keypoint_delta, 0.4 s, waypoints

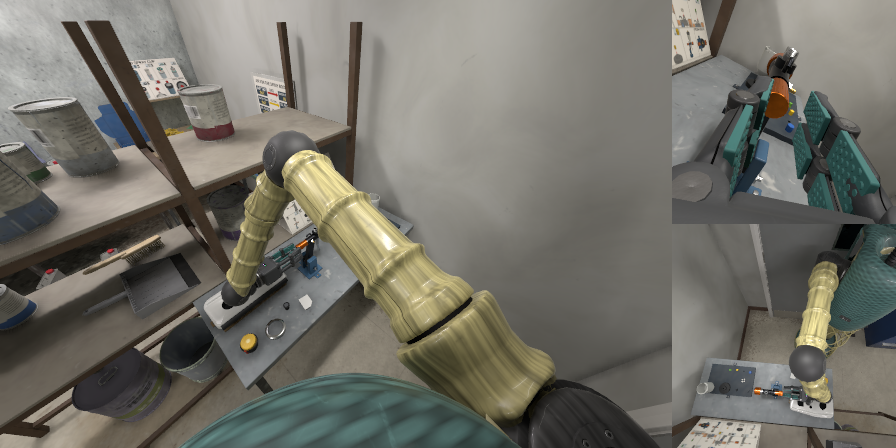R -157 640 552, 69 3 73, 71 -21 -67, 30. Base. Head -19 42. Camera 800, 0 67 74, 100 0 0

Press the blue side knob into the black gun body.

R591444460482584486494579488 B500500500
